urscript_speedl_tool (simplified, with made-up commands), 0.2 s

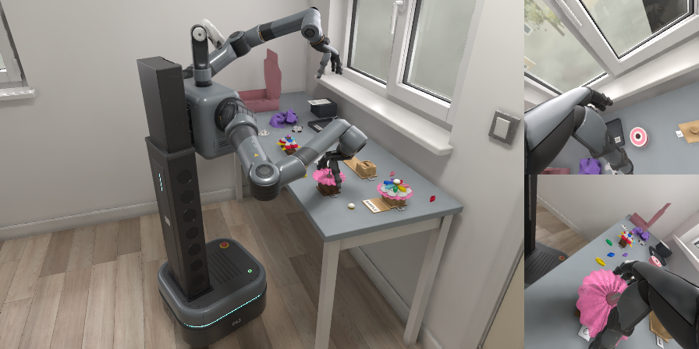R 246 701 1207, -1 100 -1, -30 0 95, 96, tips 17 -21 118, 30 116 117, 6 114 119, -19 112 118. L 282 408 1595, 0 100 0, -81 0 -59, 96, tips 17 13 122, 29 -106 123, 6 -107 125, -18 -107 121. Base. Camera 757, -1 49 87, 100 1 0

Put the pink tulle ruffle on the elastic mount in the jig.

right: speedl(in_tool([-0.002, -0.002, 0.028, 0.00, 0.00, 0.00]), a=5)
right: rq_move(0)
right: set_thumb([0.000, 0.000, 0.000])
right: set_index([0.000, 0.000, 0.000])
right: set_middle([0.000, 0.000, 0.000])
right: set_ring([0.000, 0.000, 0.000])
left: speedl(in_tool([0.000, 0.000, 0.000, 0.00, 0.00, 0.00]), a=5)
left: rq_move(0)
left: set_thumb([0.000, 0.000, 0.000])
left: set_index([0.000, 0.000, 0.000])
left: set_middle([0.000, 0.000, 0.000])
left: set_ring([0.000, 0.000, 0.000])
set_base([0.000, 0.000, 0.00])
